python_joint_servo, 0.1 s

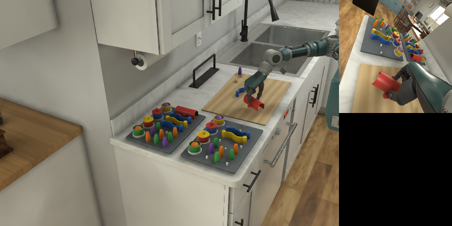R joints 78 70 -85 115 94 -51 -18, 478 -175 78, 1 -1 -100, 51 86 0, 19, tips 14 24 124, 15 70 125, 6 45 62, -10 43 56, -22 42 51. Torso joints 737. Base. Camera -31 1332 955, 48 -71 -52, -84 -53 -5
arm.servo_j([1.361, 1.225, -1.475, 2.008, 1.636, -0.882, -0.320])
arm.gripper.move(0.019)
arm.move_thumb(0.014, 0.024, 0.124)
arm.move_index(0.015, 0.070, 0.125)
arm.move_middle(0.006, 0.045, 0.062)
arm.move_ring(-0.010, 0.043, 0.056)
arm.move_little(-0.022, 0.042, 0.051)
torso.move(0.737)
base.move(0.000, 0.000, 0.000)

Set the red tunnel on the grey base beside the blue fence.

arm.servo_j([1.382, 1.099, -1.494, 2.006, 1.656, -0.904, -0.370])
arm.gripper.move(0.004)
arm.move_thumb(0.015, 0.036, 0.121)
arm.move_index(0.016, 0.059, 0.123)
arm.move_middle(0.006, 0.044, 0.063)
arm.move_ring(-0.010, 0.042, 0.056)
